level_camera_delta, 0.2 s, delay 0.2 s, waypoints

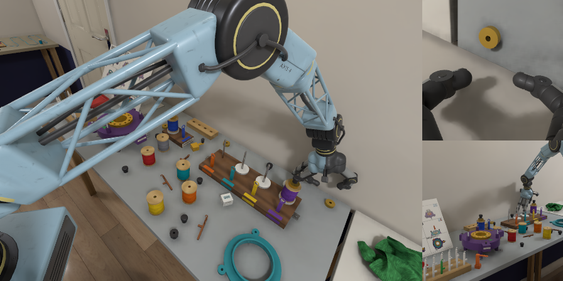R 486 585 497, 42 90 -6, -79 40 46, 54, tips 0 -40 163, 30 126 155, 0 38 165, -30 125 157. Base. Camera 645, 5 63 78, 100 -8 0

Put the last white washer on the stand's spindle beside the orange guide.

R540500460500501500499t500500500i500497502m500500500r500500500 B500500500
